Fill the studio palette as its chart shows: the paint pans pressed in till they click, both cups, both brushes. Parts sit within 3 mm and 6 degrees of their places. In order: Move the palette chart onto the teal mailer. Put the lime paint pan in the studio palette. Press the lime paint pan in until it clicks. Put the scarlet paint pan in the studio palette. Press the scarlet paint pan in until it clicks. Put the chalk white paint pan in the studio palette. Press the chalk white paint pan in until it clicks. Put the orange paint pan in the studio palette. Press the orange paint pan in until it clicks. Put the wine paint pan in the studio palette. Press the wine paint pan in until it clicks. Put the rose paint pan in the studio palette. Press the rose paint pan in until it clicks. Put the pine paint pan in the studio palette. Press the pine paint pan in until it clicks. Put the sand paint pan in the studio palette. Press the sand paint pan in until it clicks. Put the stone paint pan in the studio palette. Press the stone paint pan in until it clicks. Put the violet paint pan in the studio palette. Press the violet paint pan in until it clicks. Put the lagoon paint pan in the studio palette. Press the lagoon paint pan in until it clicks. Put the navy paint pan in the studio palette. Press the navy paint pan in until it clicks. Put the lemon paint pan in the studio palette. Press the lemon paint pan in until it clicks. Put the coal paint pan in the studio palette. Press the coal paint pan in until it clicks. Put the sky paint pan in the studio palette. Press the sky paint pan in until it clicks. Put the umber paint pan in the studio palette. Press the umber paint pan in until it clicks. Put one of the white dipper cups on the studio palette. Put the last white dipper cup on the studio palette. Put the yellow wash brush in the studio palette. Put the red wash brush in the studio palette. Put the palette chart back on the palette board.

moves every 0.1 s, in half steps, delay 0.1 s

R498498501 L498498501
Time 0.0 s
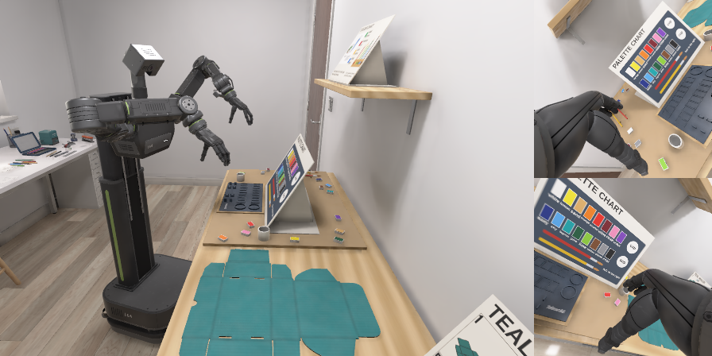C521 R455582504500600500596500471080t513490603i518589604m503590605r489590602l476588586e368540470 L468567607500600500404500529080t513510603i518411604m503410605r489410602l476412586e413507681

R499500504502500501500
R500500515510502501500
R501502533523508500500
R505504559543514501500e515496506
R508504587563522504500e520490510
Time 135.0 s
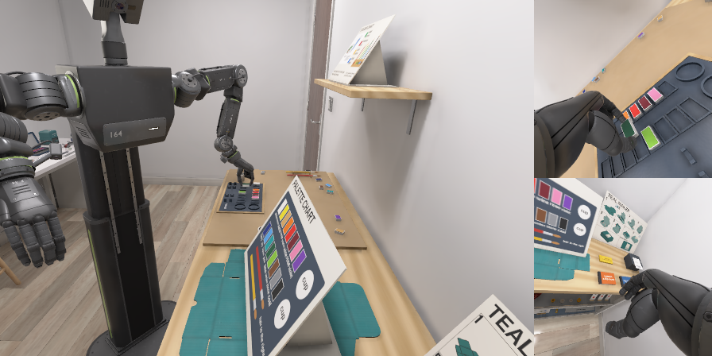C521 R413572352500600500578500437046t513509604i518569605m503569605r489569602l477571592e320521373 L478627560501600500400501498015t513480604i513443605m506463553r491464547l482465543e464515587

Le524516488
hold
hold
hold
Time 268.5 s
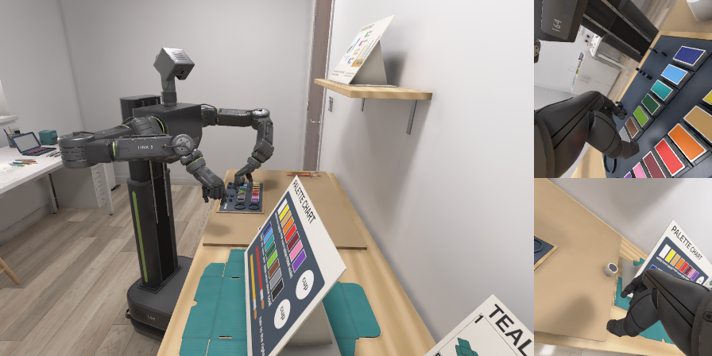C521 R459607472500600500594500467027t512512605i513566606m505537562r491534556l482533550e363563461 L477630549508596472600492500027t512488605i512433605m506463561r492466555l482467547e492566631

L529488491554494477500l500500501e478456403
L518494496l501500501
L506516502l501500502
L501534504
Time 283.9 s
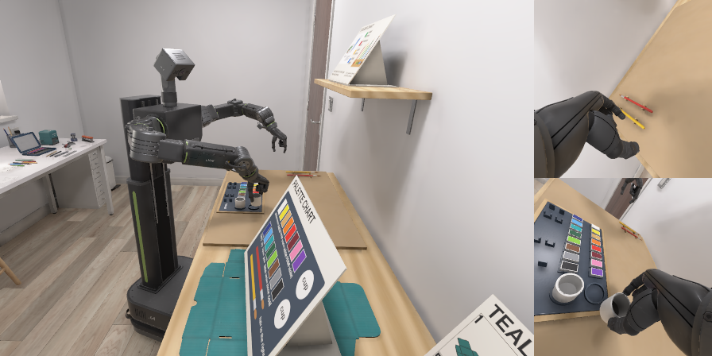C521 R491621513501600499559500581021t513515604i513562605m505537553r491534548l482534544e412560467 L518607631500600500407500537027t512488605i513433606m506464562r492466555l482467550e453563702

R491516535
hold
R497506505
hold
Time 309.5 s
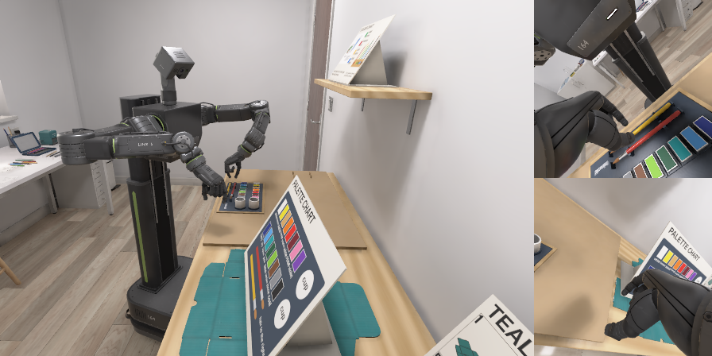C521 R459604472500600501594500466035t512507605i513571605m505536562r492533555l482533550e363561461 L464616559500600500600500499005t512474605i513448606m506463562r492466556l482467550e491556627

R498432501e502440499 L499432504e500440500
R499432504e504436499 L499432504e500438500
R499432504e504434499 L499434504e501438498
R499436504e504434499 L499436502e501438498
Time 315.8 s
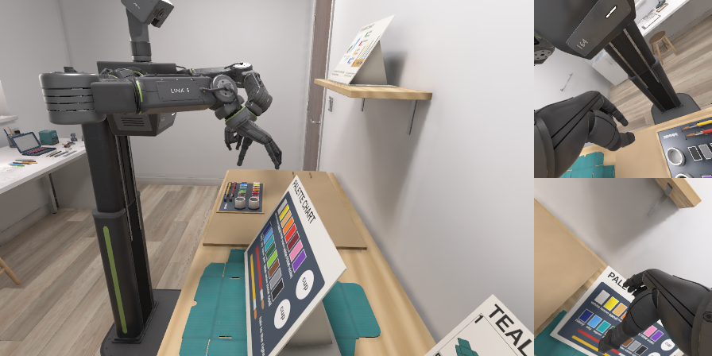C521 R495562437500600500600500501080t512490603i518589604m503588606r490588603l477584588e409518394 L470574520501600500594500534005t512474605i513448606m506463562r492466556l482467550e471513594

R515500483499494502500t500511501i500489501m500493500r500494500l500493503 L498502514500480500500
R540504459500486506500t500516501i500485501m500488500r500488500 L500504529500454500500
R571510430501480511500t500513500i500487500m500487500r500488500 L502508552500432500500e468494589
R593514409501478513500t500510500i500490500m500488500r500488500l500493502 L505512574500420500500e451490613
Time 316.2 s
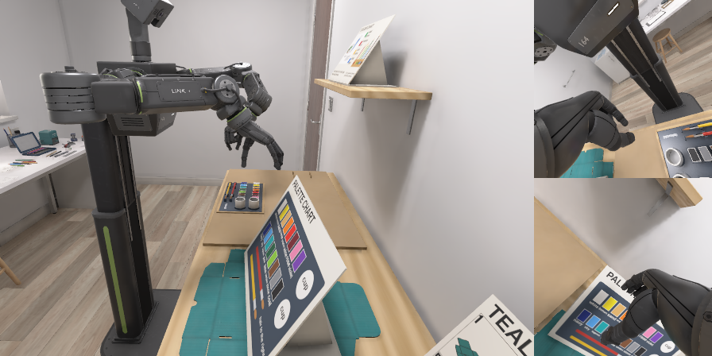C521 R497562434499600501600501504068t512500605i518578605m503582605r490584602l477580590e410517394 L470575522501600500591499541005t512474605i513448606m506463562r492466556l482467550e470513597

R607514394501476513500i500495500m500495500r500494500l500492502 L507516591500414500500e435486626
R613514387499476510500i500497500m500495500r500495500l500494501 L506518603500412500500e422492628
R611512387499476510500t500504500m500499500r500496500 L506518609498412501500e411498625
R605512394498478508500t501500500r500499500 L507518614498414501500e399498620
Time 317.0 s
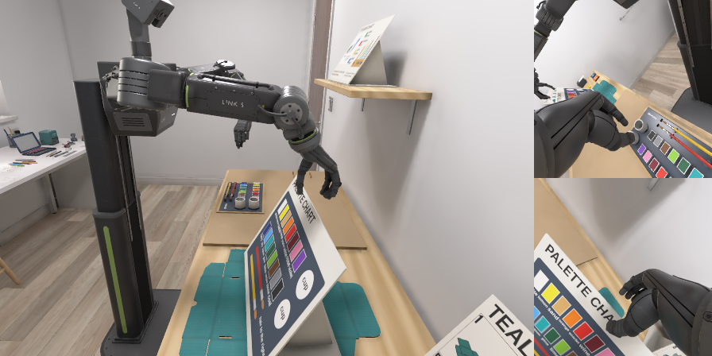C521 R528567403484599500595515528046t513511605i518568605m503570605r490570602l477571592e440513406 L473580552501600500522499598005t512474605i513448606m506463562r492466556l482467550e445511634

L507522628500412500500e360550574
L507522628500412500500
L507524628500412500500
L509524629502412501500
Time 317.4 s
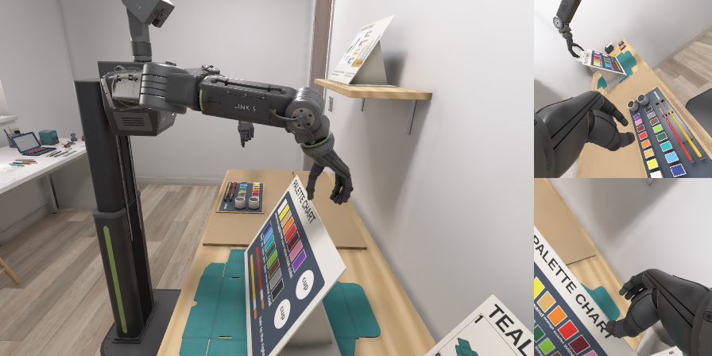C521 R531568400484599498594516531046t513510605i518568605m503569605r490569602l477571592e446514410 L475584572500600500474500597005t512474605i513448606m506463562r492466556l482467550e423518647

L509524627502412501500
L511524627502414501500
L509522627502414501500
L510522625502412501500
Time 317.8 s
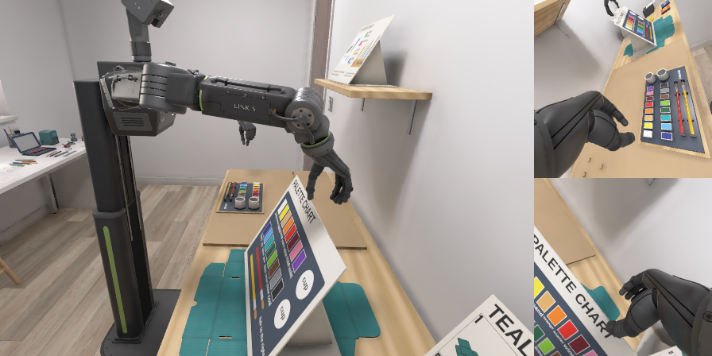C521 R531568400484599498594516530046t513510604i518568605m503569605r490569602l477571592e446515411 L477588592500600500433500574005t512474605i513448606m506463562r492466556l482467550e404523651

L509522622502412501500
L510522619502412501500
L511520615502412499500
L510518608502412499500
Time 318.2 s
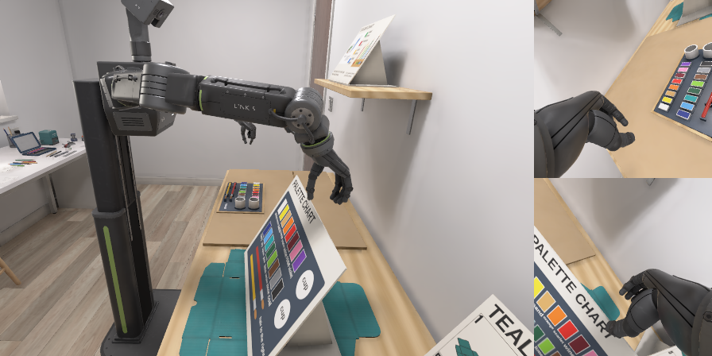C521 R531568400484599498594516530046t513510604i518568605m503569605r490569602l477571592e446515411 L478592611499600499406500535005t512474605i513448606m506463562r492466556l482467550e393526652

L508516602502422499500
L507516591502434499500
L505512568502454501500
L503506542
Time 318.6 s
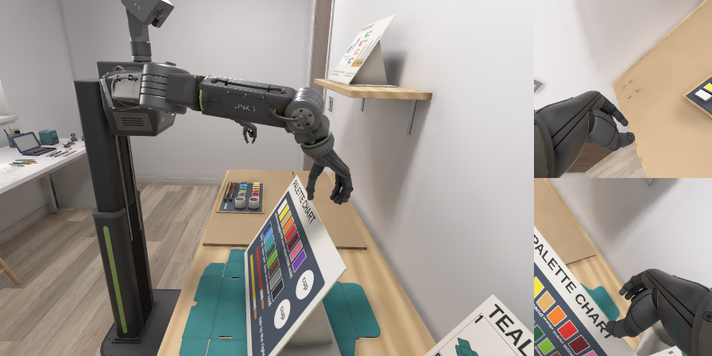C521 R531568400484599498594516530046t513510604i518568605m503569605r490569602l477571592e446515411 L480595627500600499400500492005t512474605i513448606m506463562r492466556l482467550e390526651

hold
hold
hold
hold
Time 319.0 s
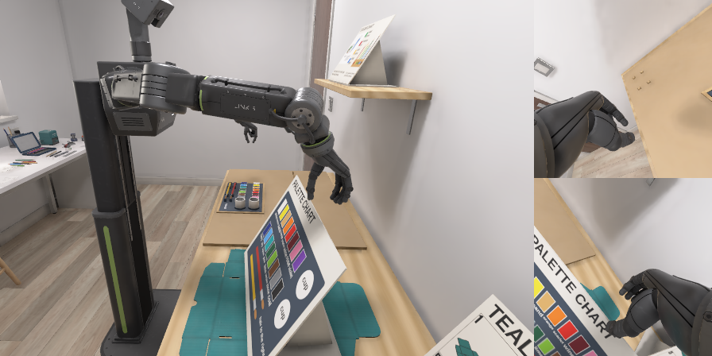C521 R531568400484599498594516530046t513510604i518568605m503569605r490569602l477571592e446515411 L480595632499600500402499481005t512474605i513448606m506463562r492466556l482467550e390526651

hold
hold
R498498501 L499500498
hold
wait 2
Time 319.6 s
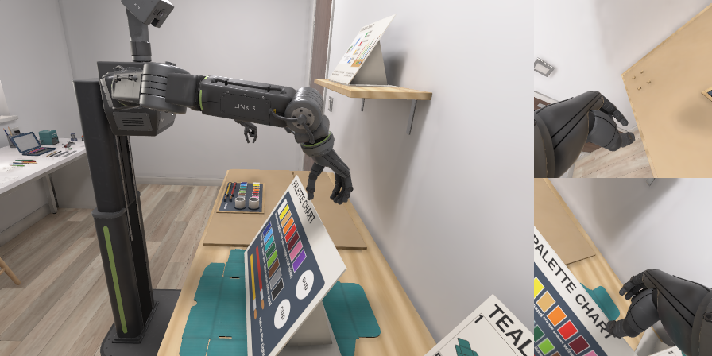C521 R531568400484599498594516530046t513510604i518568605m503569605r490569602l477571592e446515411 L480596632499600500402499481005t512474605i513448606m506463562r492466556l482467550e390526651

R485516500t500501500i500499500m500499500r500499500l500499500 L498498499
R474532497502502499500t500505500i500495500m500495500r500495500l500495500
R466548495l500495500
R464552495t500504500i500495500m500495500r500495500l500495500
R464554496500500500500t500504500i500495500m500495500r500495500l500495500
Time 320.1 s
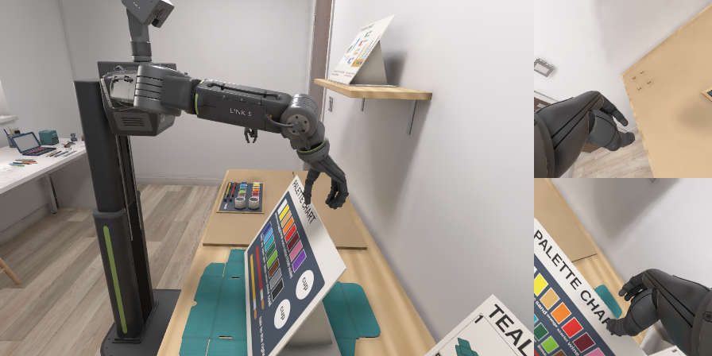C521 R529571399484599499594516530039t513514605i518565605m503565605r490566602l477567592e443516408 L481596632499600500402499481005t512474605i513448606m506463562r492466556l482467550e390526651

R466552497t500504500i500495500m500495500r500495500l500495500
R475538500t500504500i500495500m500495500r500495500l500495500
Rt500504500i500495500m500495500r500495500l500495500
R492508500t500504500i500495500m500495500r500495500l500495500
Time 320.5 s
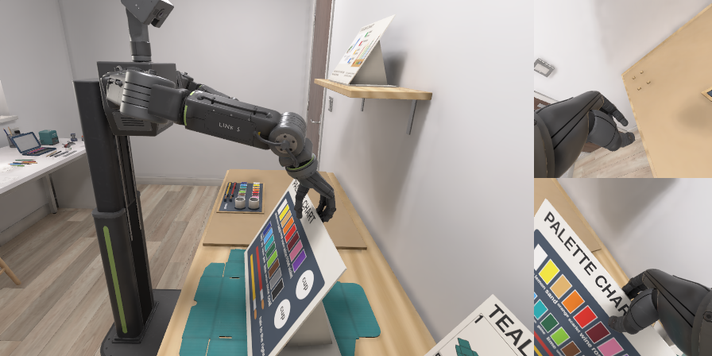C521 R524580399484599499594516530028t513518605i517559605m503559605r490560602l477561592e438519405 L481595632499600500402499481005t512474605i513448606m506463562r492466556l482467550e390526651

Rt500505500i500495500m500495500r500495500l500495500
Rt500505500i500495500m500495500r500495500l500495500
Rt500505500i500495500m500495500r500495500l500495500
Rt500505500i500495500m500495500r500495500l501495500
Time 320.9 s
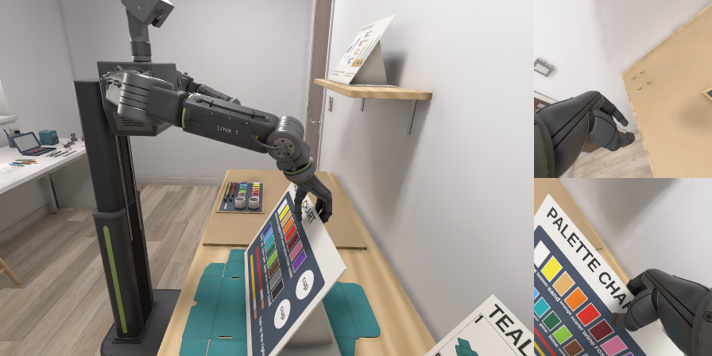C521 R523581399484599499594516530017t513523605i517553605m503553605r490554602l476555592e438519404 L481595632499600500402499481005t512474605i513448606m506463562r492466556l482467550e390526651

Rt500505500i500494500m500495500r500495500l501495500
Rt500505500i500494500m500495500r500495500l500495500
Rt500505500i500494500m500494500r500495500l500495500
Rt500505500i500499500m500495500r500495500l500495500
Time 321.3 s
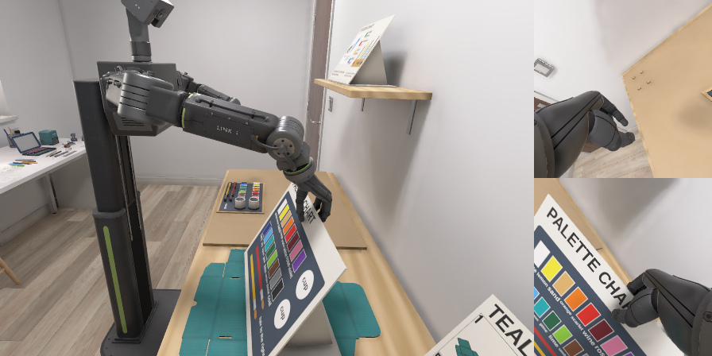C521 R523581399484599499594516530005t513529605i518547606m503547606r490547602l477548592e438519404 L481595632499600500402499481005t512474605i513448606m506463562r492466556l482467550e390526651

Rt500504498i500496498m500499499r500493500l500494500
Rt501512496i499492497m500500499
Rt501519493i499490496m500499498
Rt502522492m500498498
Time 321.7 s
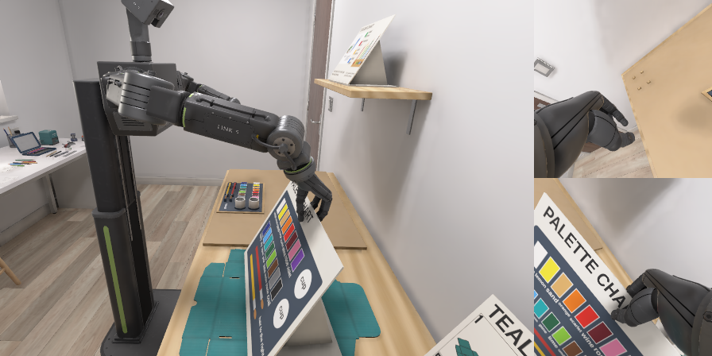C521 R523581399484599499594516530004t513527605i517544606m503544605r490540603l476542592e438519405 L480596632499600500402499481005t512474605i513448606m506463562r492466556l482467550e390526651

Rt501520493i500493497
Ri500494497
Ri500494497
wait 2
R482492497502500501500
R464484496501500502500
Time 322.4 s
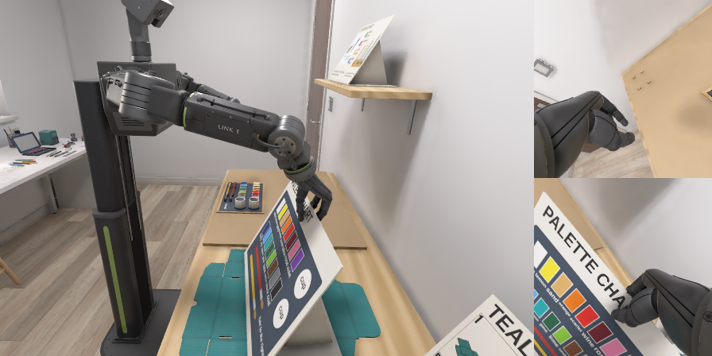C521 R523581399483598498594517529002t513527605i518543606m503542603r490539602l477541592e438519405 L481596632499600500402499481005t512474605i513448606m506463562r492466556l482467550e390526651

R444474493501500504500e451482472
R430468492500498506500e438482469
R419466493500498508500t501519493i499494497e434484468
R419462493499500510500
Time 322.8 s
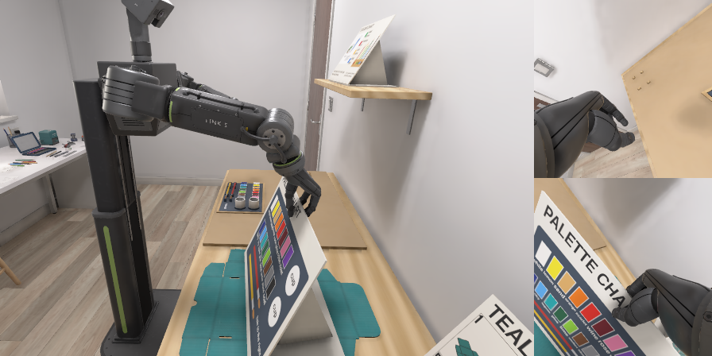C521 R515577398480598498593520529000t513530605i518543606m503542603r490539602l477541592e432517401 L481595632499600500402499481005t512474605i513448606m506463562r492466556l482467550e390526651

R439454496i499493496
R463446498501500504500
R485436500t501516494r500497498
R494432500
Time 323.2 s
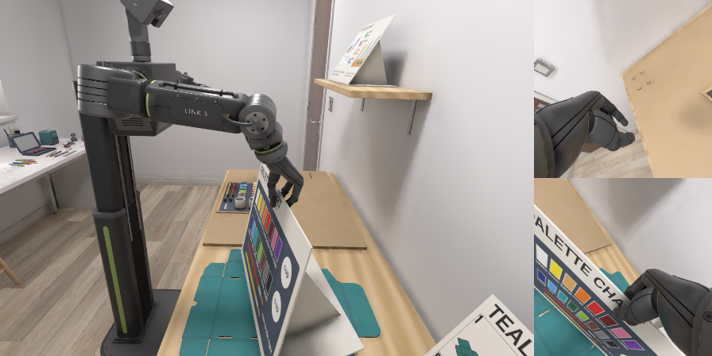C521 R506570397476597498593523529000t513531604i517542605m503542603r490540603l477541592e423515397 L480595631499600500402499481005t512474605i513448606m506463562r492466556l482467550e390526651

R498430501
R498430508
R501444542
R508458585500502500500
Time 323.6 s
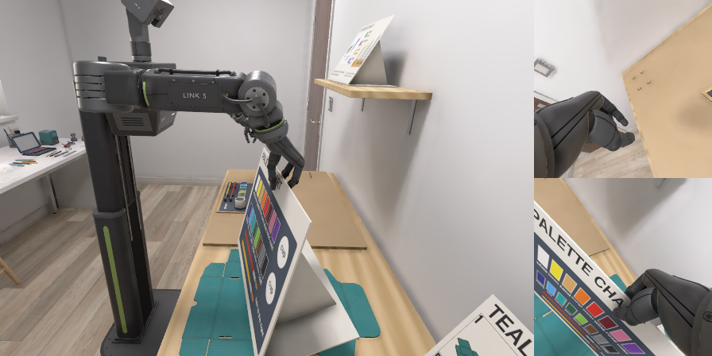C521 R506560398476597498593523529000t512531605i517542605m503542603r489539602l477541592e422513397 L481595632499600500402499481005t512474605i513448606m506463562r492466556l482467550e390526651

R513474630500504500500e518478509
R517482660e531476515
R516488678500504500500e542472522
R517490685502504501500e554470529
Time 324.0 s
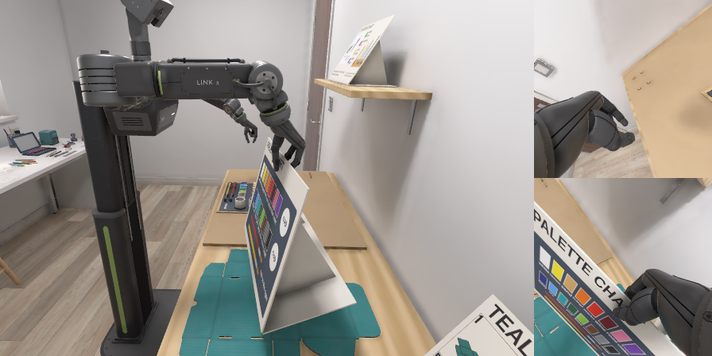C521 R509556417476597498593524528000t513531605i517542605m503542603r489539602l477541592e424511398 L481595632499600500402499481005t512474605i513448606m506463562r492466556l482467550e391526651

R516494687502504501500e568462541
R517496685502504501500t502516493i500495497m500499500
R517496685
R519496685502504499500
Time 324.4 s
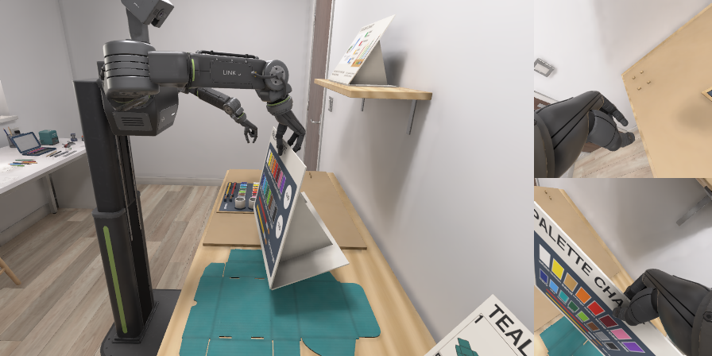C521 R512555445475597499594524526000t513531604i517542605m503542603r489539602l477541592e433505403 L481595632499600500402499481005t512474605i513448606m506463562r492466556l482467550e390526651

R518496687e593462585
R518498687502504499500e595462600
R516500687e592464612
R517500685500504500500e589472623
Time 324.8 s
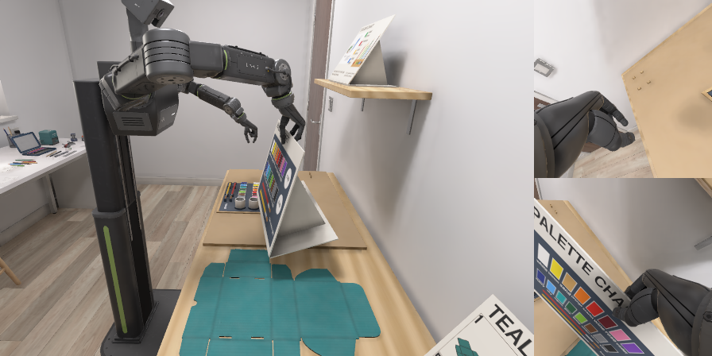C521 R516555474475597499594524524000t513531604i517542605m503542603r489539602l477541592e447499416 L481595632499600500402499481005t512474605i513448606m506463562r492466556l482467550e390526651

R517502685i500495497m501498499r501498499e584480634
R517502683501504498500e578488643
R517504676502504499500e567496644
R516504666502504499500e555504643
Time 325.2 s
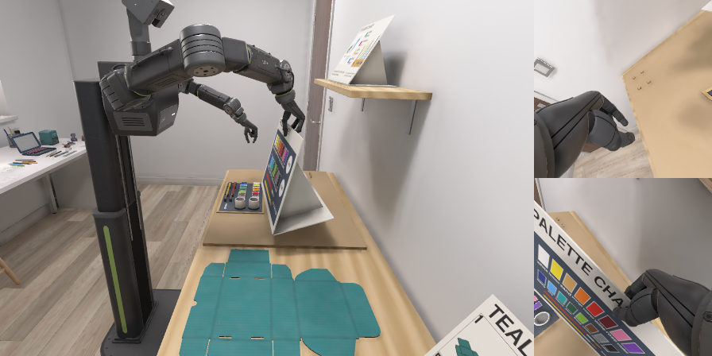C521 R519556503475597499594525522000t513531604i517542605m504542603r490539602l477541592e461495435 L481596632499600500402499481005t512474605i513448606m506463562r492466556l482467550e390526651

R514508642e541510627 L497498497
R511512615
R505532574
R502554538
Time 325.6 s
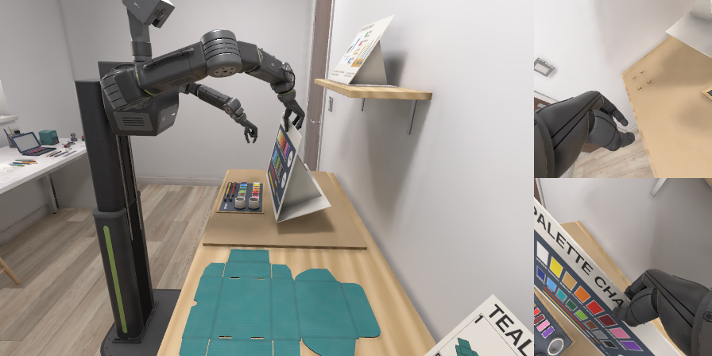C521 R521558526475597500595525521000t513531604i518542605m504542603r490540602l477541592e468496456 L481596632499600500402499481005t512474605i513448606m506463562r492466556l482467550e390526651

R499570512
R502574501501502498500
R523564498502502494500
R549550496500502492500e513542528
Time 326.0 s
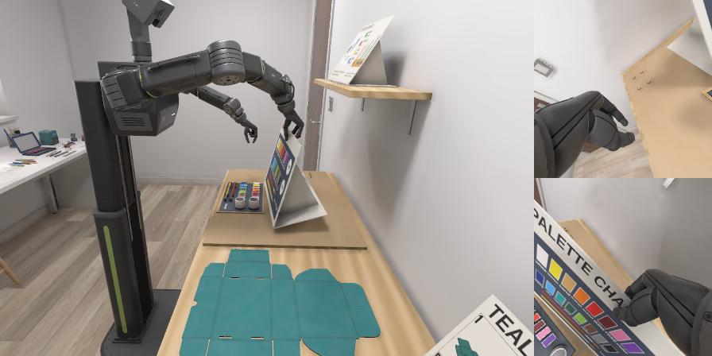C521 R522568529475597500595524521000t513531604i518542605m504542603r490539602l477541592e471501460 L481595632499600500402499481005t512474605i513448606m506463562r492466556l482467550e390526651

R569540498501500490500e511542536
R575534497501500488500t501516494m500497498e511540542
R571536496501500488500
R561538496499500487500
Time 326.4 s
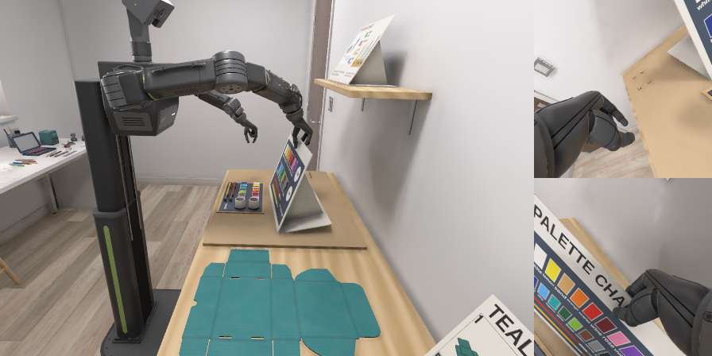C521 R533575529480598501596520520000t513531604i518542605m504541603r490539602l477541592e473507465 L480596632499600500402499481005t512474605i513448606m506463562r492466556l482467550e390526651

R541530494
R520522493
R506514493
hold
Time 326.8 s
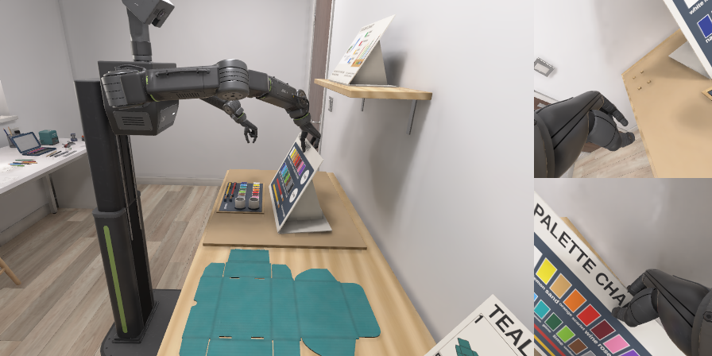C521 R540578529483599500597517520000t514530604i518544606m504541603r490539602l477541592e473512470 L480596632499600500402499481005t512474605i513448606m506463562r492466556l482467550e390526651

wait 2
Rt499508498i500496499m500499500r500499500
Rt499500500i500501500m500499500r500499500
Rt500499500m500501500r500501500l500501500
R497504495t500499500i500502501m500502500r500502500l500502500
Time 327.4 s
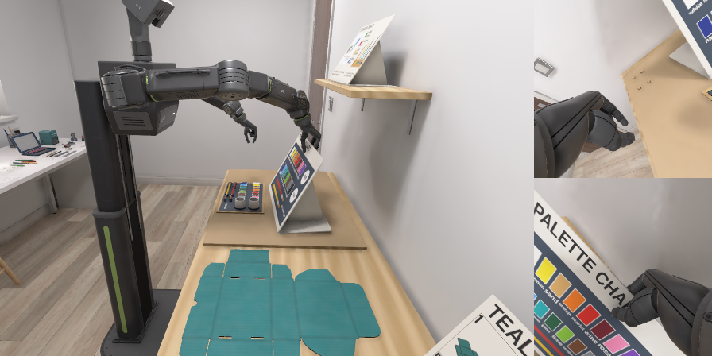C521 R540578529483599500597516520001t514529605i518544606m504541603r490539602l477541592e473513470 L480596632499600500402499481005t512474605i513448606m506463562r492466556l482467550e391526651

Rt500499499i500503500m500503500r500503500l500503500
Rt500499499i500504500m500504500r500504500l500504500
Rt499493500i500513500m500510501r500515501l500514500
Rt499488501i500519499m500514502r500517501l499516500
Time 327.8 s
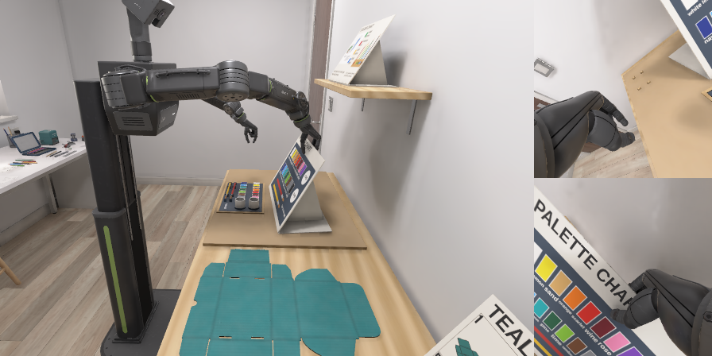C521 R540579529484599500597516520006t515527604i518547606m504544603r490542602l477544592e473513470 L481596632499600500402499481005t512474605i513448606m506463562r492466556l482467550e390526651

Rt499484500i499522496m500518502r500518500l500519500
R499494498t499487500i499522495m500516501r500516499
R505480497t499493499i500508499r500510499l501511500
R515464498t499498500i500499502m499505500r500506500
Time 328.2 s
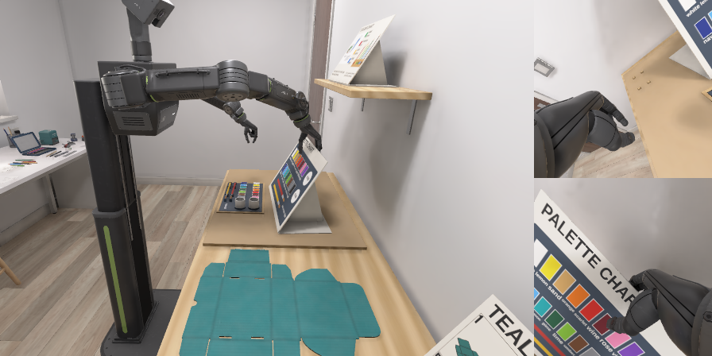C521 R540579529484599500597515520042t513512605i517570603m504563605r489563603l476564592e473513470 L480596632499600500402499481005t512474605i513448606m506463562r492466556l482467550e390526651

R521450497
R525444498502500501500i500496501r500501500
R526440497
R519438499
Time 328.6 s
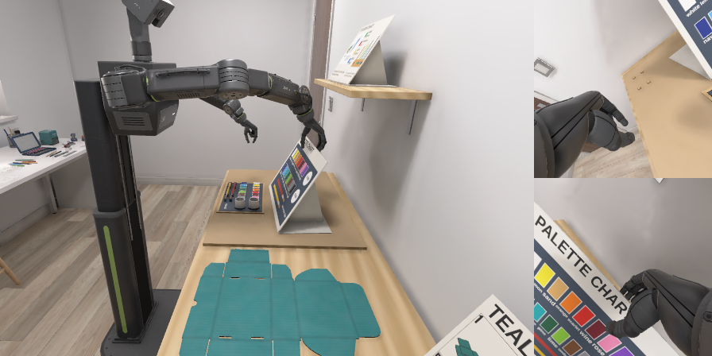C521 R543573529484599500597515520047t512510605i517570605m503568605r489569602l477570592e473512472 L481596632499600500402499481005t512474605i513448606m506463562r492466556l482467550e390526651

R480438497500500500500
R432442498e488434453
R389456497
R365472495
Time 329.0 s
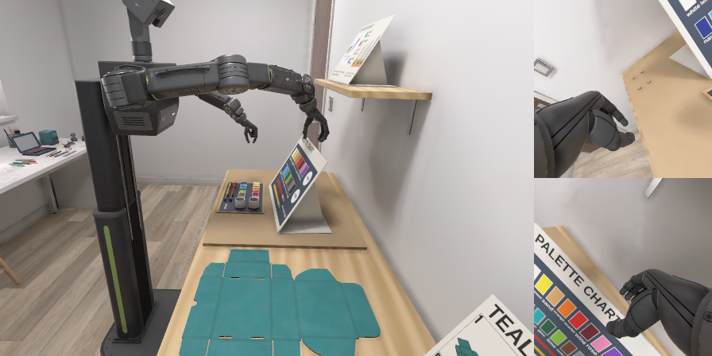C521 R543564529484599501597515520046t512510605i517569605m503568605r489569602l477570592e473507470 L481596632499600500402499481005t512474605i513448606m506463562r492466556l482467550e390526651

R355484494
R358490495e475444446
R395494497e480460466
hold
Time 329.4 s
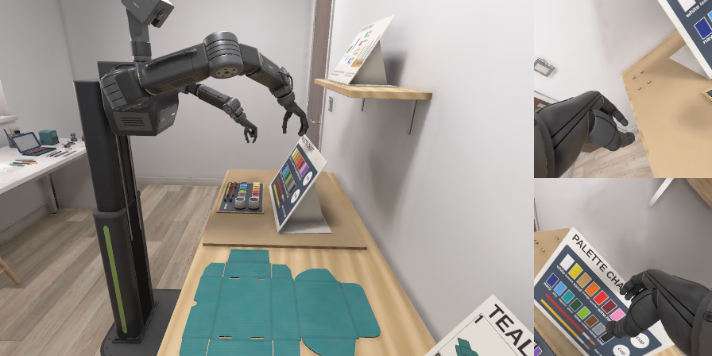C521 R522560529485599501597514520046t512510605i517569605m503568605r489569602l477570592e469496459 L480595632499600500402499481005t512474605i513448606m506463562r492466556l482467550e390526651

hold
R488500497
hold
hold
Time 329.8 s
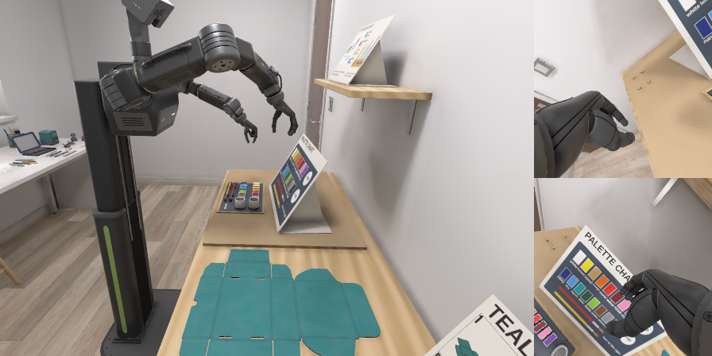C521 R515559529484599500597515520046t512510605i517569605m503568605r489569602l477570592e467493457 L481596632499600500402499481005t512474605i513448606m506463562r492466556l482467550e390526651

hold
hold
hold
hold
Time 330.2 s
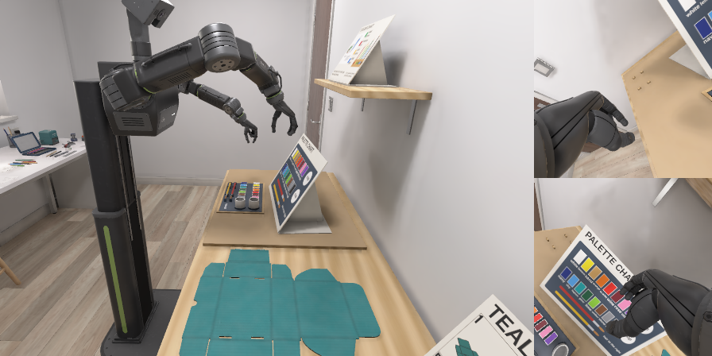C521 R514559529484599500597516520046t512510605i517569605m503568605r489569602l477570592e467493456 L480596632499600500402499481005t512474605i513448606m506463562r492466556l482467550e390526651

hold
hold
hold
hold
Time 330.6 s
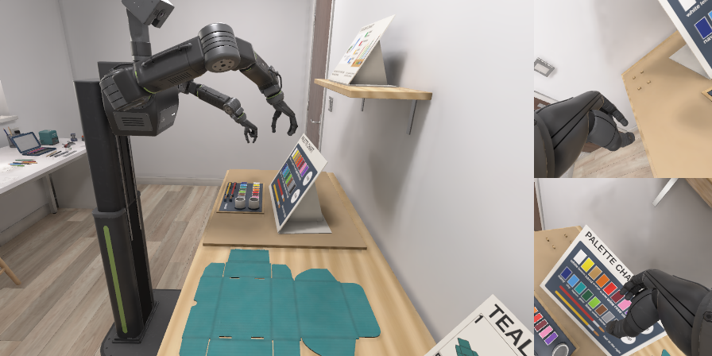C521 R514559529484599500597516520046t512510605i517569605m503568605r489569602l477570592e467493457 L481596632499600500402499481005t512474605i513448606m506463562r492466556l482467550e390526651

done
